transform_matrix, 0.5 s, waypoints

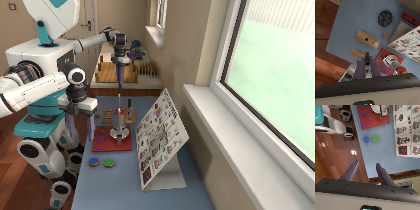R 340 -389 268, 0 0 -100, 98 -19 0, 68. L 398 150 276, 0 0 -100, 70 -71 0, 19. Base. Camera 596 -1013 786, 4 87 -49, 100 1 9
right matrix: 0.190 0.982 0.003 0.340 0.982 -0.190 -0.003 -0.389 -0.003 0.004 -1.000 0.268; gripper: 0.068
left matrix: 0.711 0.704 0.000 0.398 0.704 -0.711 0.003 0.150 0.002 -0.002 -1.000 0.276; gripper: 0.019
base: 0.000 0.000 0.000

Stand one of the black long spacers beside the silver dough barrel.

right matrix: 0.190 0.982 0.003 0.340 0.982 -0.190 -0.002 -0.390 -0.001 0.004 -1.000 0.268
left matrix: 0.770 0.638 -0.001 0.407 0.638 -0.770 0.003 0.019 0.001 -0.003 -1.000 0.362; gripper: 0.000
